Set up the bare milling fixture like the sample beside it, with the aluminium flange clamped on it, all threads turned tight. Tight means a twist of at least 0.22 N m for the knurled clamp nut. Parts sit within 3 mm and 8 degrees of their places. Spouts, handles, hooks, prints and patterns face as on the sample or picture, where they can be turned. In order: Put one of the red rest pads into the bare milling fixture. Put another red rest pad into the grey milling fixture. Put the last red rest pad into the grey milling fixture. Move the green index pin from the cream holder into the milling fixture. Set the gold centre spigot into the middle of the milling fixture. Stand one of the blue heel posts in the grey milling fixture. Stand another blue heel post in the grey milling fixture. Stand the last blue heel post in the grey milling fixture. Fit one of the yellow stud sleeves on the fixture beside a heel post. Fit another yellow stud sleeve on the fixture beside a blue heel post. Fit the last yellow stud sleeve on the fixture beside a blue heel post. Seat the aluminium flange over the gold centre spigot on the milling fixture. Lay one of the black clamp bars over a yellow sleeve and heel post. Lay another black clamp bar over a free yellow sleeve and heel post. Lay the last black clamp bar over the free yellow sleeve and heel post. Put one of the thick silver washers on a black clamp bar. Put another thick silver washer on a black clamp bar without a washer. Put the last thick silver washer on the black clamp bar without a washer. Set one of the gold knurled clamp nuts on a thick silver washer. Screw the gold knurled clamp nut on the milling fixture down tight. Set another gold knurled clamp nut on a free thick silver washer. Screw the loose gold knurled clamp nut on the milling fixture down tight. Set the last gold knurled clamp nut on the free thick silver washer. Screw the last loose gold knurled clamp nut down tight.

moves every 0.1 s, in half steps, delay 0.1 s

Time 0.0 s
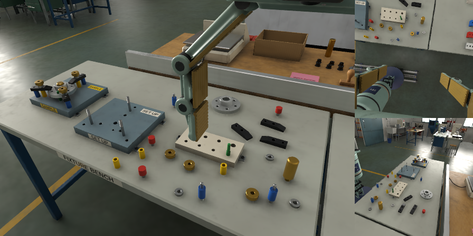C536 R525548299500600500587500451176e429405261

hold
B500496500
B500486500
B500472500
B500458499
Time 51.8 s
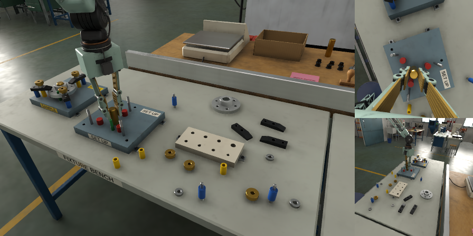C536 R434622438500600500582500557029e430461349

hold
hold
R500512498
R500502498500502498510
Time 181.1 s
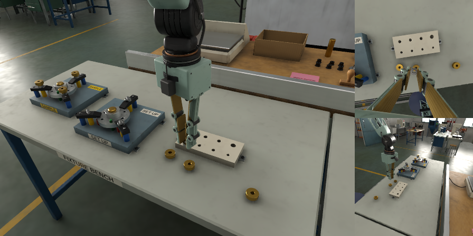C536 R498615389502600499569498428023e467439321

R399486556501508504500
R401486554502510502500
R401486556502510502500
R399486556502508502500
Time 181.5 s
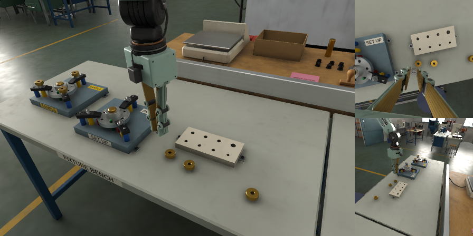C536 R477611401502600499564498423023e454439325

R399488556502508502500
R399490556502508502500
R401490556501508504500
R399490556503508505500
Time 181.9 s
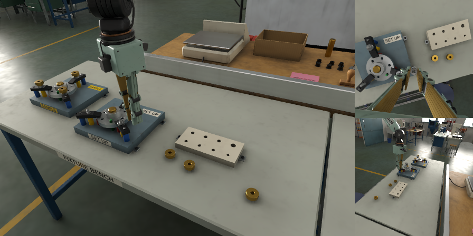C536 R457609412502600499559498419023e442441330

R399490556502508502500
R399492556502508502500
R401494556502508502500
R401498556504510503500
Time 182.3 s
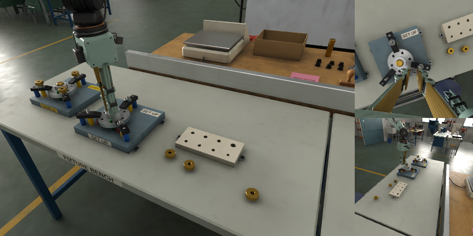C536 R436607424502600499554498416023e430445336

R403502554504510503500
R414510546
R432514536502504502500
R460520522
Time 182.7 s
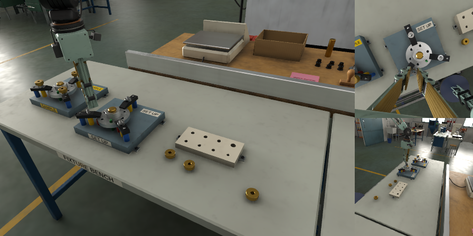C536 R417607435502600499549498413023e419451341

R486520512
R500516502
R502508500502502502500
hold
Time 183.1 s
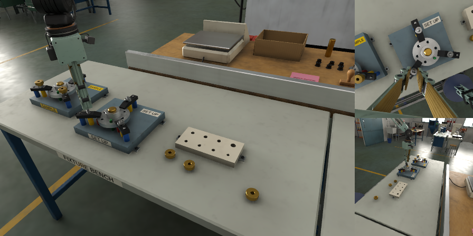C536 R411611438501600499548499412023e416455344

hold
hold
R499506496500498500500
R499512494
R499522496
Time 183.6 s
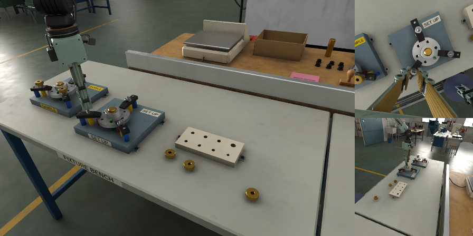C536 R411611438500600500548500412023e416455344

R500526498
R500526500
R500520500
R500510500
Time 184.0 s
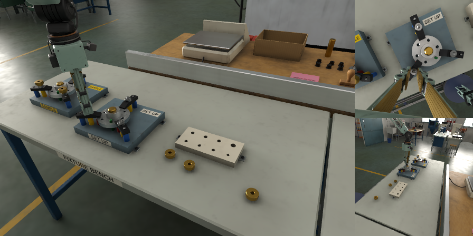C536 R411616437500600500548499412023e416457346

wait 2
R500502500
R500502500500500500510
R500500500
hold
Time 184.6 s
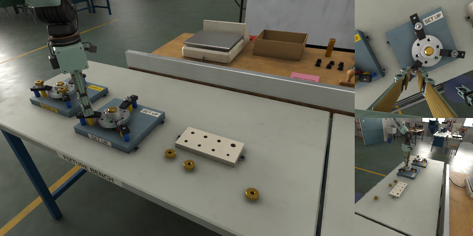C536 R411617437500600500548500412023e416457346

hold
R500498500
R500484500500498500500
R505468497500494500500
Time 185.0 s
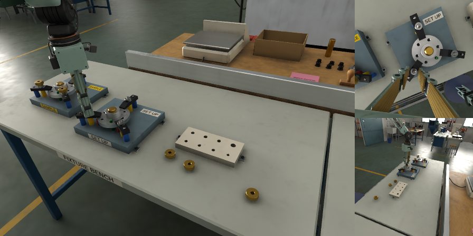C536 R411617437500600500548500412034e416457346

R522452489502482500500
R542448476500468500500
R568456462500454502500
R586470452498444502500
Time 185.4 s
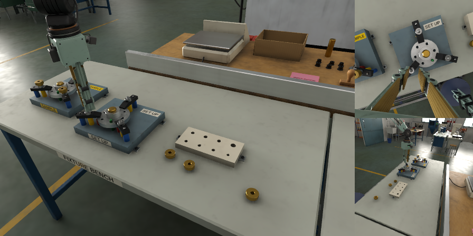C536 R415609435500600501558500419034e419451341

R599486444498438500500
R602496442498436500500
R602506442498436498500
R603510442498436498516
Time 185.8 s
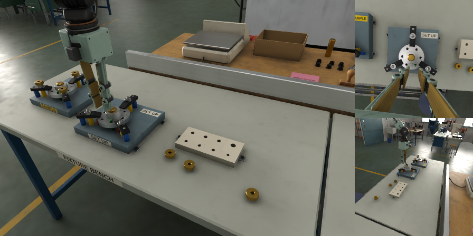C536 R434605424499600501587501450034e430443334

R600514442498436498500
R602516442498436498500
R601520444498436498500
R599524444496436497500
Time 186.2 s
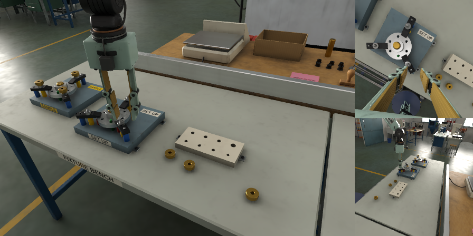C536 R455607412499600501600501494050e442439328

R599528444499436496500
R597530444499438496500
R597532444499438496500
R597536446498438498500
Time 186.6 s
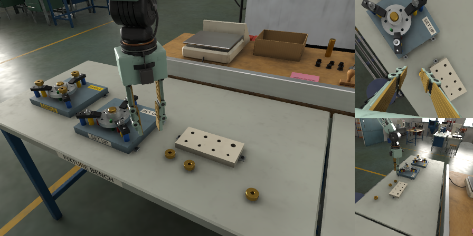C536 R475613400499600501592501538050e454439325

R595542447498438498500
R590544449498442498500
R575546456499450496500
R557544468499462496500
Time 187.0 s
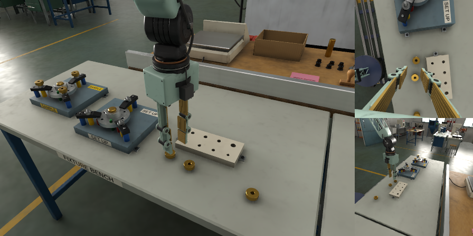C536 R494621389498600501567501574050e468442323

R533538483499476496500
R513530494
R500516500500498498500
R498508500500500498500
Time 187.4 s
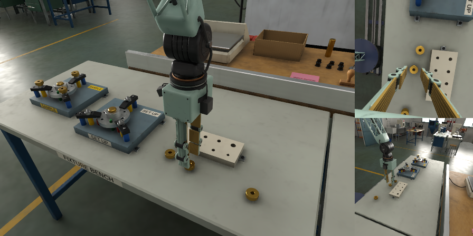C536 R502629384499600500552500585050e474446325

R500502500
hold
hold
hold
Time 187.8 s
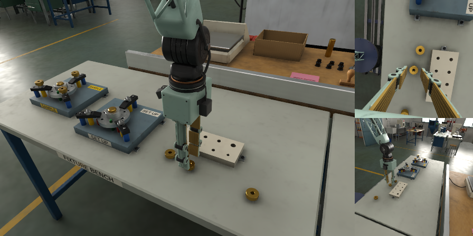C536 R502630385500600500552500585050e474447326

R500506500
R500514500
R500524500
R500528500
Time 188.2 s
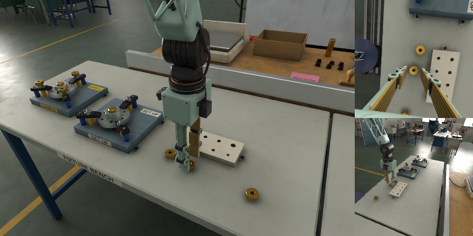C536 R502631385500600500552500585050e474447326

R500522500
R500514500
hold
hold
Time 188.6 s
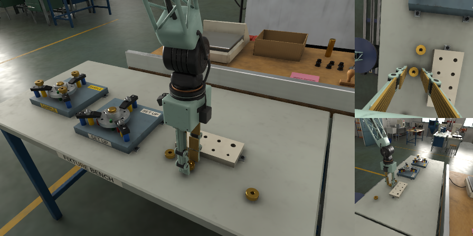C536 R502635385500600500552500585050e476450329

hold
R500500500500500500472
hold
hold
hold
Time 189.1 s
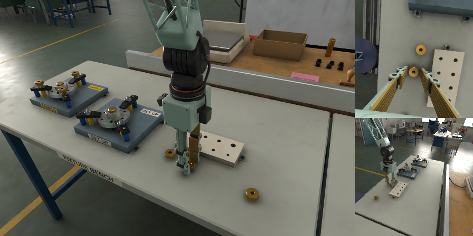C536 R502636385500600500552500585041e476450329

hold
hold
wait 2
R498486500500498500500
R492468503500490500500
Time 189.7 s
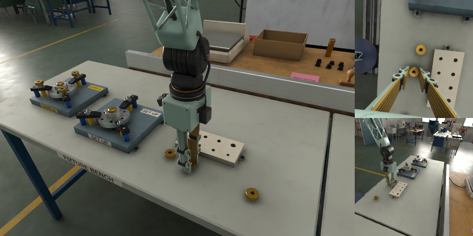C536 R502635385500600500552500585033e476450329

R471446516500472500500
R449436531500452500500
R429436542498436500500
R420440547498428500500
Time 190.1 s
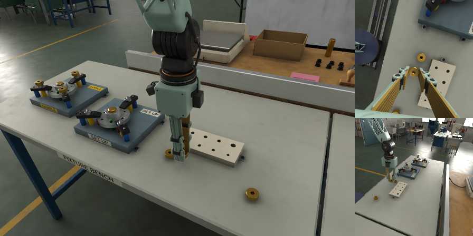C536 R495625389500600500530500596033e470445326

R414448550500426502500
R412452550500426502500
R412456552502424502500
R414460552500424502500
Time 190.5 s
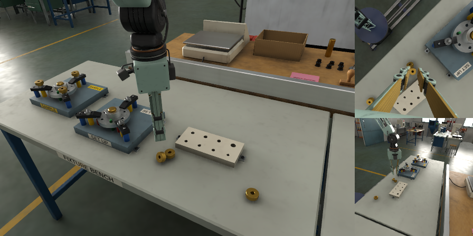C536 R478614399501600499477501597022e456440325

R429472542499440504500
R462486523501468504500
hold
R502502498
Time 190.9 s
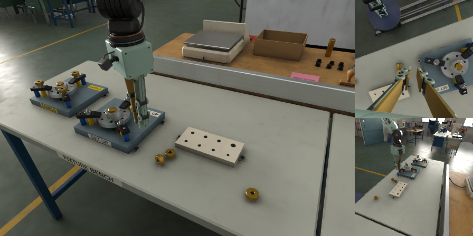C536 R466609406501600499444501583022e447439327

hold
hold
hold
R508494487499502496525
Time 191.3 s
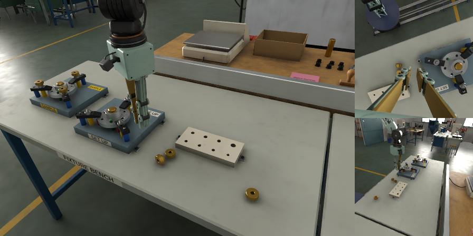C536 R466609406500600500445500583022e448439326

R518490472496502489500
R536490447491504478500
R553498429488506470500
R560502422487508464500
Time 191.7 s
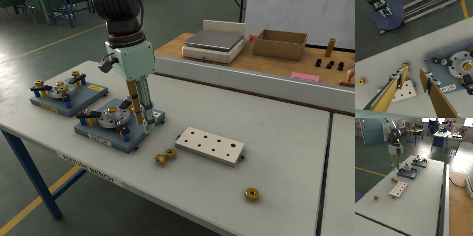C536 R471608398509599496447508584047e447437324

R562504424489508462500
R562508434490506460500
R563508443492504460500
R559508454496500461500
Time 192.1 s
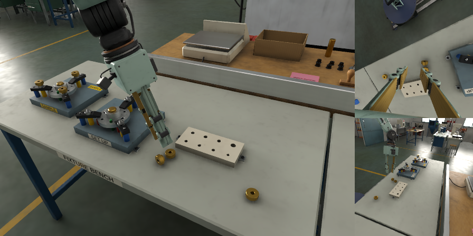C536 R484609384532594490455525586047e444435322

R554510461500498462500
R547510472503496464500
R541512482505494466500
R532512491508492471500
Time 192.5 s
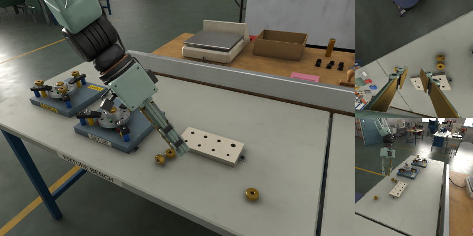C536 R494611377553584491461533586047e441437325

R522514501512490473500
R513514510516488476500
R506516515517486480500
R493516521518484485500
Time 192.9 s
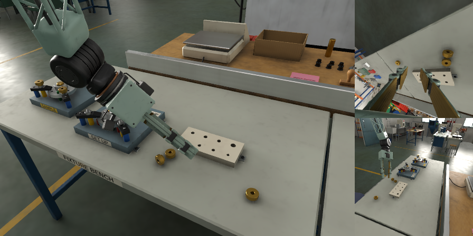C536 R499614377566575503460532586047e438440330

R482516528522482491500
R467518530523480495500
R457520528524478502500
R443522530523478505500
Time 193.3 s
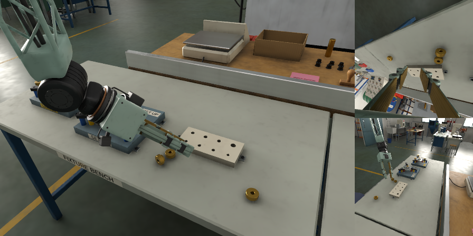C536 R494617382569569522451522584047e434444334

R433522529523478511500
R428524522520480515500
R431526514516482516500
R447522506510486514500
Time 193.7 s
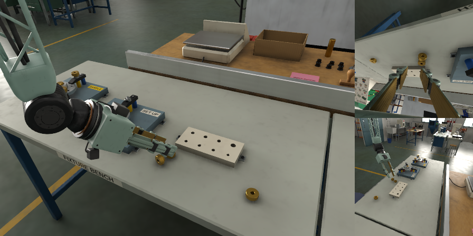C536 R481622387560569541439506579047e430446336

R469520502504490511500
R488512498
hold
hold
